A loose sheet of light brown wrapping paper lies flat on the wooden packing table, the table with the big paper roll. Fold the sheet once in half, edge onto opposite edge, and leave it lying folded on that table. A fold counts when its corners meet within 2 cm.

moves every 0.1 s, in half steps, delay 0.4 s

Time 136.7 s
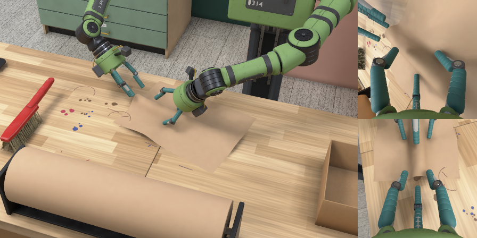C542 R472744553562567460481463409046e458679637 L499748536446577535579532552086e594691540

hold
hold
hold
R498502497
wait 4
R512502485
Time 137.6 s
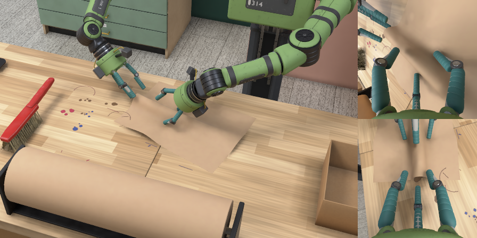C542 R472744553562567459481463409046e458679637 L499748536445576535579533552084e594691540

R523502473
R532502468
R528502473500500500497 L502508496501500497507
R520500480 L500508500
R513498487500500500489 L498510501502500499509
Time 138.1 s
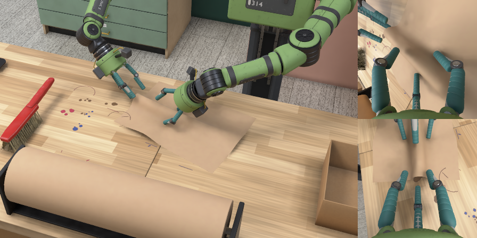C542 R473744552562567459481463409046e458679636 L499748536445576535579533552084e595691540

R507492493 L495508503500500500500
R504490495500500500488 L495508503
R501486497 L495508503
R499488498500500500490 L497502502
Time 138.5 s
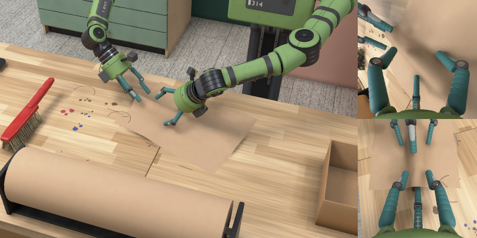C542 R478744548562567459481463409040e458679633 L499749536446577535579532552096e594691540

R501488497 L500480500
R503492498 L510454496500500500490
R507492496 L546440487500500500490e559456455
R508490497 L589442476500500500490e603454439
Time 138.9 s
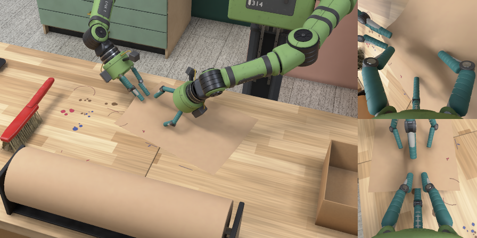C542 R479742547562567459481463409019e458679634 L499749536446577535579532552100e593691541

R508490495501500502500 L619460471500500500487e626462436
R508492495502500503500 L628474473503500501480e633472448
Re498490494 L624486475
R503500498502500503500 L624492478502500499490
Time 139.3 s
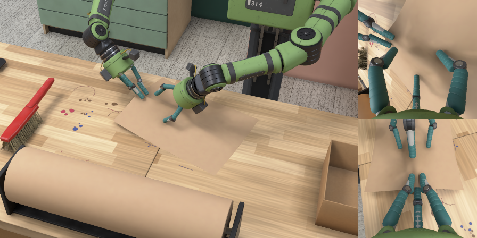C542 R479741547562567459481463409013e458678634 L502742535446577534579532552089e601686535

R502498499503500505500 L622498479
R503498498503500505500 L624508482500502500492
L621516482
R502500499501500502500 L611526484
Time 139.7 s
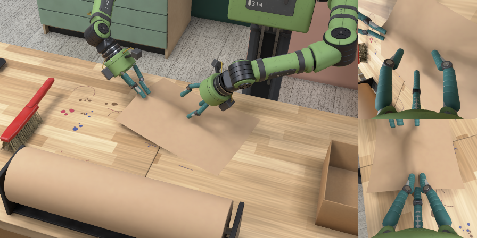C542 R480740546561568460482463409013e458677633 L522738531445576535579533552065e622681527

L583542485
L551556487
L523554492
L507540493
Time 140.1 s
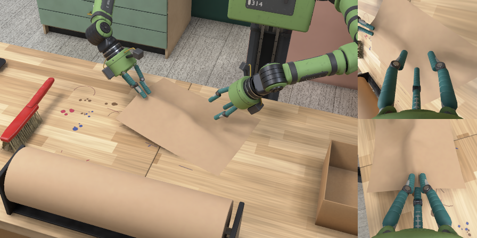C542 R481739546560570461482464408013e458677633 L543739527445576534579533552051e642682527

L502520496
hold
hold
hold
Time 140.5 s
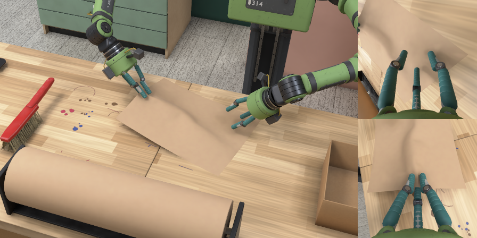C542 R481740546559570461482464408013e458677633 L551747525446576535579533552051e647687528

hold
hold
L502506499
L502488499
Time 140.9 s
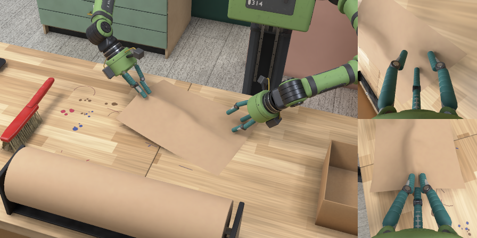C542 R481739546559570461482464408013e458677633 L552748525445576535579533552051e647687528

L496470498499502498490e494474494
L466448495499502498490
L432440494500500500477
L393450492
L373470491500500500485
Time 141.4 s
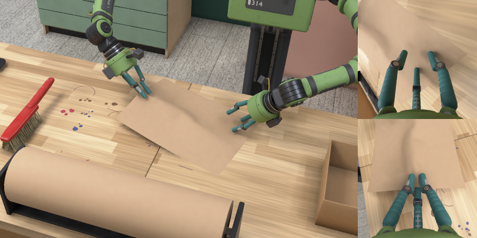C542 R481740546559570461482464408013e458677633 L552746525446576535579532552049e647686528

L360490490
L363502493500500500496e353510523
R502500499 L386512497
R503500498501500502500 L418518502
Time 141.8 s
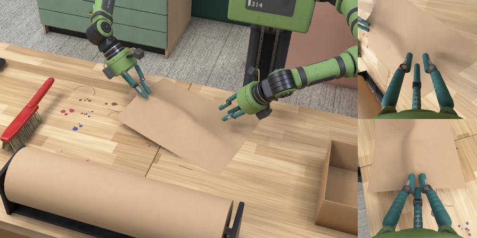C542 R481739546559570461482464408013e458677633 L538738524446576535579532551017e633682526

R508498497 L453536504
R515496493503500505500 L475546506
R515492490504502507500 L489552505
R517490489505502508500 L495546503
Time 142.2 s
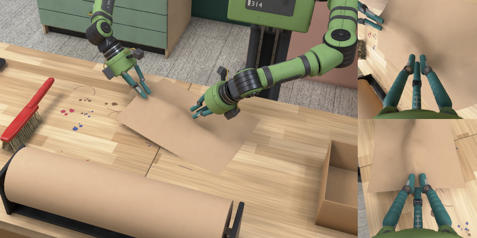C542 R481740546559570461482464408013e458677633 L518739523447577536580532551013e612684530

R515486490505502508500 L497534502
R515482490508500512500 L498520501
R515474490509500513500
R514470489510500515500 L500504500
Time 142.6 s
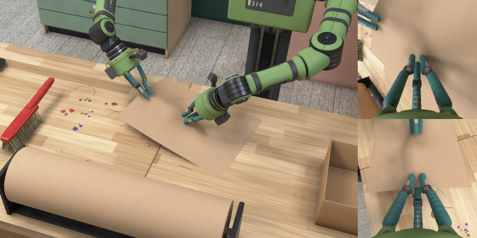C542 R483739544557573462483466408013e458676632 L514747524446576536580532551013e607689533

R512476492508500512500
hold
hold
hold
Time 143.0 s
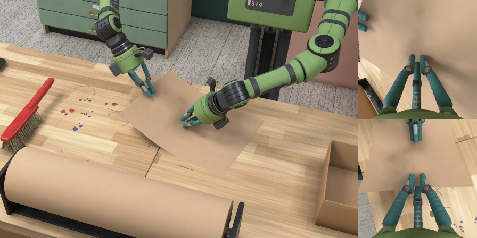C542 R485735543551579466485469406013e458674630 L514749524446576535579532551013e607691533

hold
hold
hold
hold
R501500502
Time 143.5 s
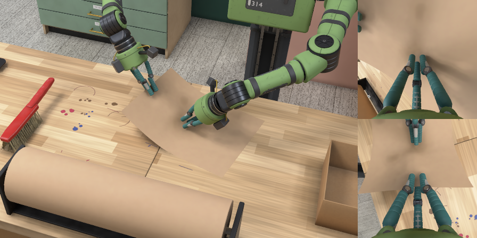C542 R486733542549581467486470406013e458673629 L514749524446576535579532551013e607691533

hold
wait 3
L500496500
L507482496500498500500
L516466492500496500510
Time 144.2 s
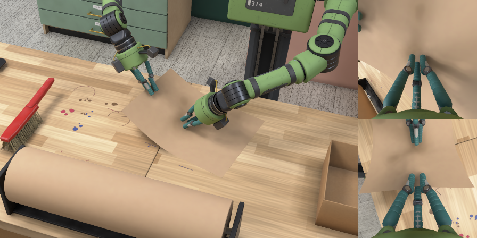C542 R486733542549581467486470406013e458673629 L514749524446576535579532551013e607691533

L544456491e559466474
L575458495500498500521e588462467
L609466499
L629474505500500500513
L640488510
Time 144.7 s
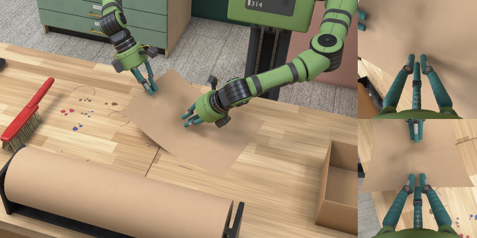C542 R486733542549581467486470406013e458673629 L516745523445576534579532553023e610688531

L638500512502502499506
L625514513502502499500e621496508
L605524509e592502510
L573534503
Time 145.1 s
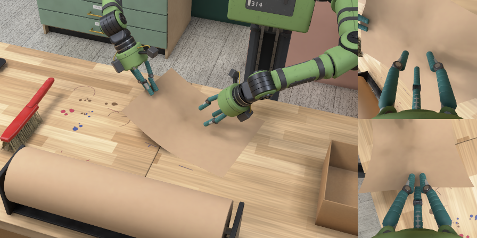C542 R486733542549581467486470406013e458673629 L536740523445577533578533553046e632683526

L543540496
L518534495
L505528497
L501516497
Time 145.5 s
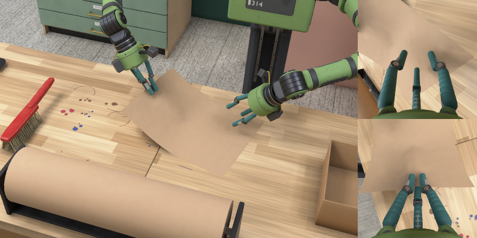C542 R486733542549581467486470406013e458673629 L554743525445577534578533553051e650683528

L500508500
hold
hold
hold
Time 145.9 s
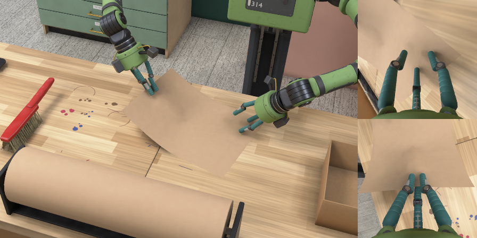C542 R486733542549581467486470406013e458673629 L557748524445576534579532553051e651686528

hold
R501500497
R514494489502498503500e503484482
R532486480504496507503e505476466
R547476470508496512500e508468452
R557472463510498515512e511468443
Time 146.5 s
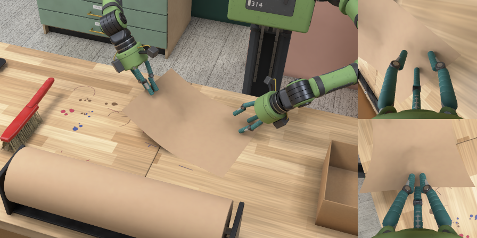C542 R486733542549581467486470406013e458673629 L557748524445576534579532553051e651686528

R567472457512500519500
R576478452512500519518
R589484443512500519500
R598492438511498514514
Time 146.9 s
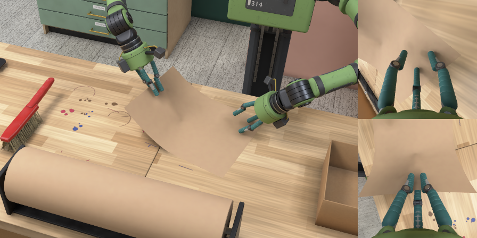C542 R493730538545584471489473404025e459669623 L557748524446576534579532553051e651686528

R603506434512498511500
R601520435510498508500
R593528441508498505500e559494403
R581528446504498500500e556502417
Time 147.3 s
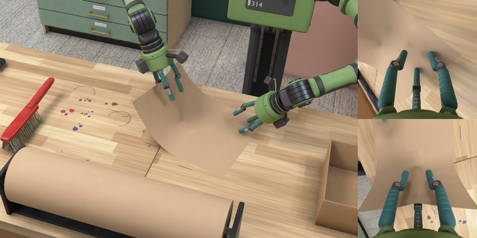C542 R506727529536591477492479403051e464662607 L557748524446577534579532553051e651686528

R571528452503498498500
R565528456502500496497 L503502498
R562526460502500496508 L517490489
R559524462501500494504 L534474478
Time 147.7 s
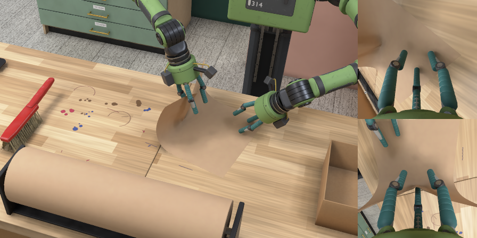C542 R523730519533593483494484401051e474661590 L557748524445576534579532553051e651686528

R556524464498498494506 L556454464
R554526466498498494490 L567446457
R554532466498498494490 L561454461
R556540464498498494490 L544470472
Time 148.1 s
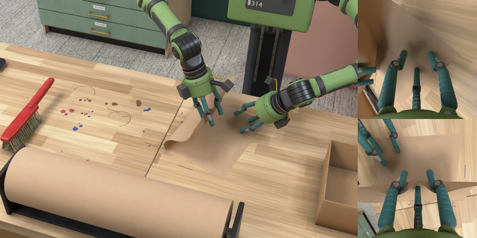C542 R533735512535592485494486401047e482664581 L559747523446577534579532553051e653685529

R552548467498500494490 L517486489
R542552473500500496490 L495500503
R525546484499500498490 L470512519
R510538494499500498493 L453520530
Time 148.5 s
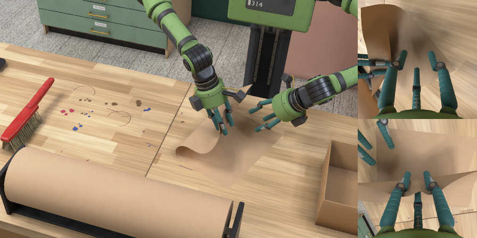C542 R542740506538591485495486401027e489669574 L569739517445577534579532553051e660682530

L460518526
R497512499 L475510516
R497504499500500500500 Le493494497
Re504494500
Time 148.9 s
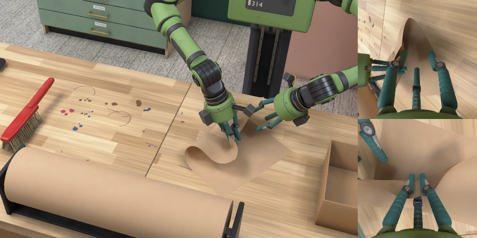C542 R548748503540590485495486401010e494675570 L566740518446577534579532553051e658682530

R500502500 L502500499
hold
hold
hold
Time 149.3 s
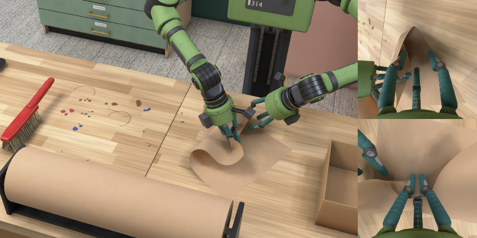C542 R548749503540590485495485401010e494675570 L563741521446577534579532553051e656682529

L515502490
L530504481
L553504468
R500502500500500500504 L570500465
R502496499 L582496462
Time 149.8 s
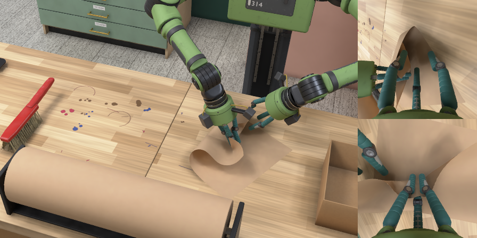C542 R548749503540590485495486401010e494674570 L563741521446577534579532553051e656682529

R503492498500500500517 L586492464
R507488496 L580490470
R510488494499500498526 L570486476
R517486489498500497500 L559480484e534484516
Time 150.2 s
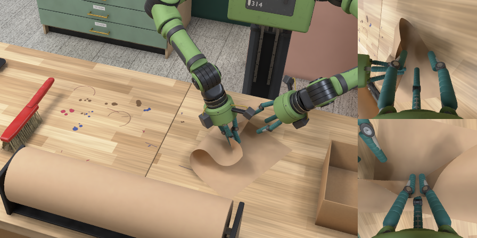C542 R548749503541590485495485401013e494674570 L572741516446577534579532553051e663683532

R520486487497500495537 L547476489
R526486486496500493500 L532480494
R530488483496500493534
R529490482496500493500
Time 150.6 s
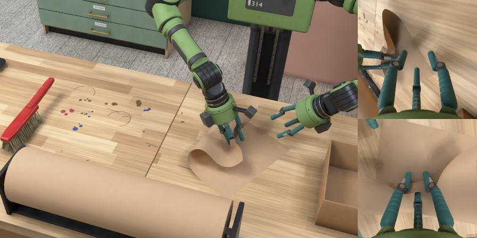C542 R549747502541590484495485401046e495674570 L585739511445576534578532553051e670682535

R527494483496500493518
R522496486496500493500
R518500491
R510502494
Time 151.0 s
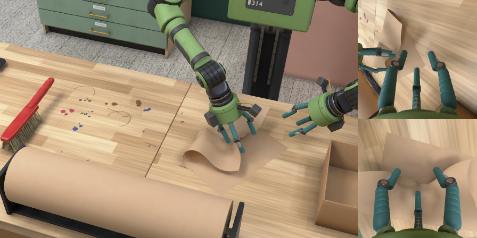C542 R553745500544588483494483402092e497674568 L590736510446577534579532553051e673680536

R505506497
R502506499
hold
hold
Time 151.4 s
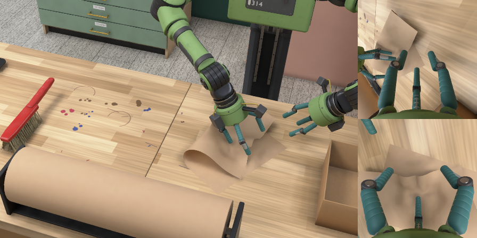C542 R557744497547586481494482402102e499675567 L590736510446577534579532553051e673680536

hold
hold
R497492502491500487500
R493486504483500473500
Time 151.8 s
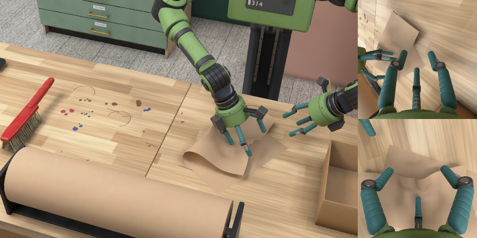C542 R557745497547586481493482402102e499676567 L590736510446577534579532553051e673680536

R488482508477500465500
R488482508478500466500 L496500498500500500503
R490486504483500473500 L485502488501504502500
R494490502488500481494 L473506472502510503508
R494496502492500488500 L451514453506520506500
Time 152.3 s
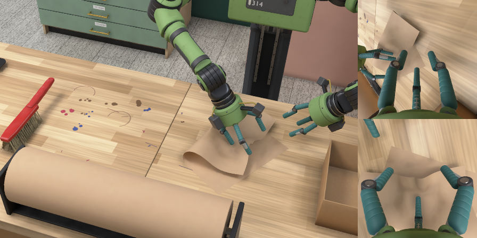C542 R557743498556579475491475403102e492679571 L590736510446577534579532553051e673680536

R490500504496500493484 L436520441507524507503
R485504507 L430526443505524508500
R482504509499500498482 L434530457504520507500
R481506512 L452538481
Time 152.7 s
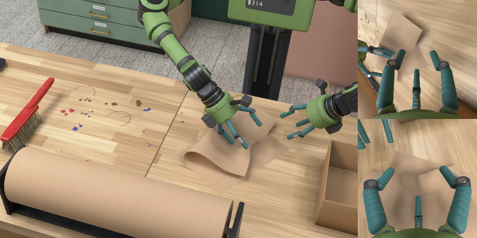C542 R555741498565569468488469406096e486684576 L587737506446575538581533549060e666682533

R481506512500500500478 L469542501
R483510514 L487540509
R483510511 L496532505
R488510508 L498520501
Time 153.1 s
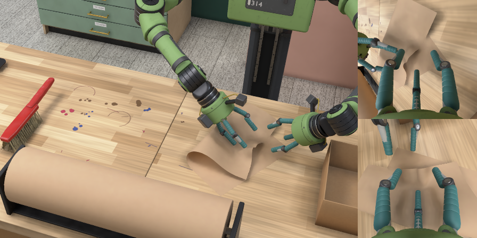C542 R553742500566568468487468406069e484685578 L576742498449572547585535540063e645687528

L500510500
R498502501 L500506507499496498500
L499506517500492500500
L498506530500486500500e556494507
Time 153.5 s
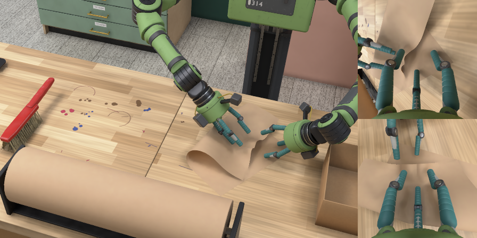C542 R550743502566568468487468406051e482686580 L574747499448572547585535540063e642690528

L499506543500482500500e566488507
L497506552502480499500e570488512
L496506557502478499500
L497506559502476499500
